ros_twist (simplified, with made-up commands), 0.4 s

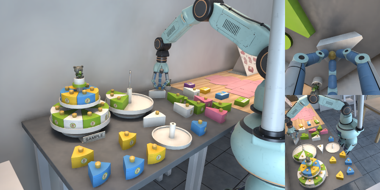R 598 -107 65, -1 0 -100, 97 25 -1, 19, tips 0 -18 146, 15 9 146, -15 8 146. Base. Camera -232 819 455, 68 -65 -34, -67 -74 5

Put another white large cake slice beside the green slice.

twist: {linear: {x: 0.001, y: -0.001, z: -0.005}, angular: {x: 0.00, y: 0.00, z: 0.00}}
gripper: {position: 0.000}
thumb: {thumb_x: 0.000, thumb_y: 0.024, thumb_z: -0.011}
index: {index_x: -0.027, index_y: -0.017, index_z: -0.019}
middle: {middle_x: 0.027, middle_y: -0.014, middle_z: -0.019}
cmd_vel: {linear: {x: 0.000, y: 0.000}, angular: {z: 0.000}}
